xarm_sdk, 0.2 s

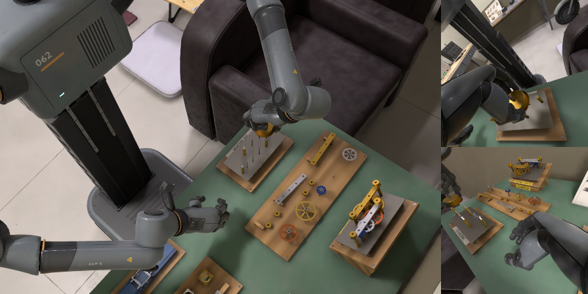R 440 20 63, -39 55 -74, 90 41 -16, 30, tips 17 23 123, 26 70 125, 6 70 125, -15 71 121. L 423 271 118, -4 0 -100, 94 35 -4, 41, tips 17 -17 124, 26 -74 125, 6 -75 124, -13 -42 57. Base. Camera 793 -230 1158, -35 32 -88, 75 66 -7
right.set_servo_cartesian([440.1, 19.7, 63.3, -167.4, -40.9, 106.6])
right.set_gripper_position(266)
right.move_thumb(17.1, 23.5, 123.5)
right.move_index(25.6, 69.8, 124.7)
right.move_middle(5.6, 70.1, 124.5)
right.move_ring(-14.7, 70.6, 121.2)
left.set_servo_cartesian([423.0, 270.7, 117.8, -177.5, -0.6, 110.5])
left.set_gripper_position(360)
left.move_thumb(16.9, -17.4, 123.6)
left.move_index(26.0, -74.5, 124.6)
left.move_middle(5.6, -74.8, 124.5)
left.move_ring(-13.5, -41.9, 56.7)
base.move(0.0, 0.0, 0.0)

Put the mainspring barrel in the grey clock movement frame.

right.set_servo_cartesian([440.1, 19.8, 63.3, -167.5, -41.0, 106.7])
right.set_gripper_position(267)
right.move_thumb(17.1, 23.2, 123.5)
right.move_index(25.5, 69.3, 124.9)
right.move_middle(5.6, 69.6, 124.6)
right.move_ring(-15.0, 70.1, 121.2)
left.set_servo_cartesian([409.3, 268.1, 106.6, -177.0, -0.7, 105.0])
left.set_gripper_position(230)
left.move_thumb(17.9, -29.4, 121.8)
left.move_index(25.1, -68.6, 123.7)
left.move_middle(5.6, -68.8, 123.5)
left.move_ring(-13.3, -41.2, 57.5)
base.move(-0.1, 0.0, 0.0)
